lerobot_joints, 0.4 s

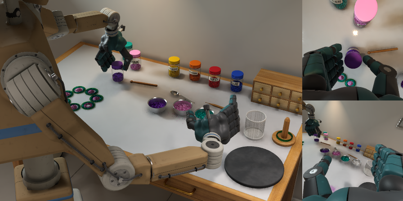R joints 27 0 59 88 -58 -16, 641 54 224, 40 91 -11, 90 -37 22, 139, tips 0 -84 181, 43 81 184, 14 81 184, -14 81 184, -43 81 184. L joints 17 54 45 -130 72 -71, 429 737 91, 8 10 -99, 76 -65 0, 65, tips 0 47 180, 43 -44 183, 14 -44 183, -14 -44 183, -43 -44 183. Torso joints 631. Camera 56 -1201 1228, 22 79 -57, 96 -28 -2
{"right_j1.pos": 26.6, "right_j2.pos": 0.4, "right_j3.pos": 59.2, "right_j4.pos": 88.5, "right_j5.pos": -58.4, "right_j6.pos": -15.8, "right_grip.pos": 89, "right_thumb_x.pos": 0.0, "right_thumb_y.pos": -84.1, "right_thumb_z.pos": 180.5, "right_index_x.pos": 42.7, "right_index_y.pos": 80.6, "right_index_z.pos": 183.8, "right_middle_x.pos": 14.2, "right_middle_y.pos": 80.6, "right_middle_z.pos": 183.8, "right_ring_x.pos": -14.2, "right_ring_y.pos": 80.6, "right_ring_z.pos": 183.8, "right_little_x.pos": -42.7, "right_little_y.pos": 80.6, "right_little_z.pos": 183.8, "left_j1.pos": 17.5, "left_j2.pos": 54.2, "left_j3.pos": 45.0, "left_j4.pos": -129.5, "left_j5.pos": 71.7, "left_j6.pos": -70.6, "left_grip.pos": 42, "left_thumb_x.pos": 0.0, "left_thumb_y.pos": 47.0, "left_thumb_z.pos": 180.2, "left_index_x.pos": 42.7, "left_index_y.pos": -43.9, "left_index_z.pos": 183.4, "left_middle_x.pos": 14.2, "left_middle_y.pos": -43.9, "left_middle_z.pos": 183.4, "left_ring_x.pos": -14.2, "left_ring_y.pos": -43.9, "left_ring_z.pos": 183.4, "left_little_x.pos": -42.7, "left_little_y.pos": -43.9, "left_little_z.pos": 183.4, "t1.pos": 630.6}

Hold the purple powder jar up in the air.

{"right_j1.pos": 24.5, "right_j2.pos": -0.8, "right_j3.pos": 59.8, "right_j4.pos": 93.9, "right_j5.pos": -54.8, "right_j6.pos": -11.0, "right_grip.pos": 89, "right_thumb_x.pos": 0.0, "right_thumb_y.pos": -84.7, "right_thumb_z.pos": 180.3, "right_index_x.pos": 42.7, "right_index_y.pos": 81.0, "right_index_z.pos": 183.8, "right_middle_x.pos": 14.2, "right_middle_y.pos": 81.0, "right_middle_z.pos": 183.8, "right_ring_x.pos": -14.2, "right_ring_y.pos": 81.0, "right_ring_z.pos": 183.8, "right_little_x.pos": -42.7, "right_little_y.pos": 81.0, "right_little_z.pos": 183.8, "left_j1.pos": 18.0, "left_j2.pos": 54.0, "left_j3.pos": 43.8, "left_j4.pos": -129.1, "left_j5.pos": 71.2, "left_j6.pos": -71.4, "left_grip.pos": 20, "left_thumb_x.pos": 0.0, "left_thumb_y.pos": 42.4, "left_thumb_z.pos": 180.3, "left_index_x.pos": 42.7, "left_index_y.pos": -23.5, "left_index_z.pos": 183.5, "left_middle_x.pos": 14.2, "left_middle_y.pos": -28.0, "left_middle_z.pos": 183.5, "left_ring_x.pos": -14.2, "left_ring_y.pos": -23.5, "left_ring_z.pos": 183.5, "left_little_x.pos": -42.7, "left_little_y.pos": -23.5, "left_little_z.pos": 183.5, "t1.pos": 630.6}
